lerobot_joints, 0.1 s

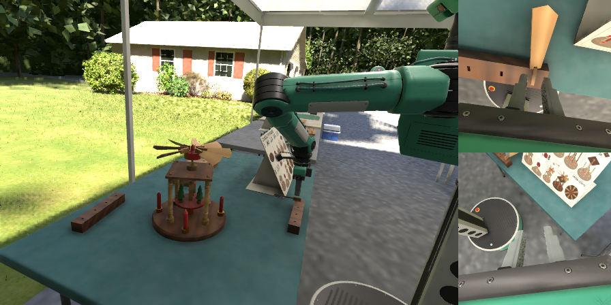R joints 107 109 -91 117 126 -87 -60, 362 -486 427, 20 59 -78, 95 -32 1, 28. L joints 84 25 -123 113 73 -59 108, 422 84 77, -5 -1 -100, 26 -97 0, 22. Torso joints 704. Base. Camera 135 1022 515, 55 -78 -30, -80 -59 8
{"right_j1.pos": 106.8, "right_j2.pos": 109.4, "right_j3.pos": -91.2, "right_j4.pos": 116.7, "right_j5.pos": 125.5, "right_j6.pos": -86.5, "right_j7.pos": -60.2, "right_grip.pos": 26, "left_j1.pos": 83.9, "left_j2.pos": 25.5, "left_j3.pos": -122.6, "left_j4.pos": 112.6, "left_j5.pos": 72.5, "left_j6.pos": -59.5, "left_j7.pos": 107.6, "left_grip.pos": 20, "t1.pos": 704.2, "forward.pos": 0.0, "left.pos": 0.0, "turn_left.pos": 0.0}

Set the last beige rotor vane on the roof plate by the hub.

{"right_j1.pos": 106.8, "right_j2.pos": 109.4, "right_j3.pos": -91.2, "right_j4.pos": 116.7, "right_j5.pos": 125.5, "right_j6.pos": -86.5, "right_j7.pos": -60.1, "right_grip.pos": 26, "left_j1.pos": 81.8, "left_j2.pos": 25.5, "left_j3.pos": -123.0, "left_j4.pos": 111.0, "left_j5.pos": 70.7, "left_j6.pos": -57.9, "left_j7.pos": 107.2, "left_grip.pos": 20, "t1.pos": 704.2, "forward.pos": 0.0, "left.pos": 0.0, "turn_left.pos": 0.0}
